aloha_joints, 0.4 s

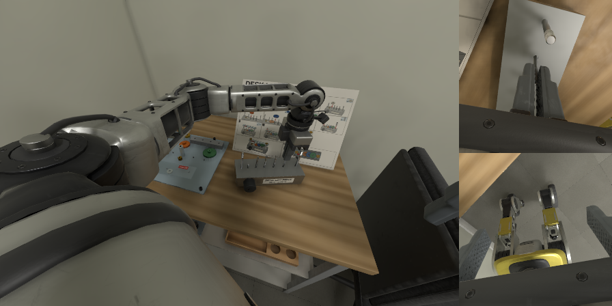R joints 110 34 -71 118 -60 107 -88, 300 -100 324, 0 0 -100, 0 -100 0, 110. L joints 79 37 -79 85 -99 93 6, 505 187 106, 0 0 -100, -67 -74 0, 5. Torso joints 442. Base. Head 45 43. Camera 99 59 471, 52 52 -68, 71 -71 0
[1.376, 0.646, -1.383, 1.492, -1.730, 1.628, 0.096, 0.04, 1.919, 0.594, -1.246, 2.064, -1.050, 1.863, -1.543, 1.00, 0.442, 0.000, 0.000, 0.000, 0.786, 0.749]

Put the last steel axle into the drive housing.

[1.368, 0.646, -1.386, 1.490, -1.737, 1.618, 0.095, 0.20, 1.919, 0.594, -1.246, 2.064, -1.050, 1.863, -1.544, 1.00, 0.442, 0.000, 0.000, 0.000, 0.784, 0.749]
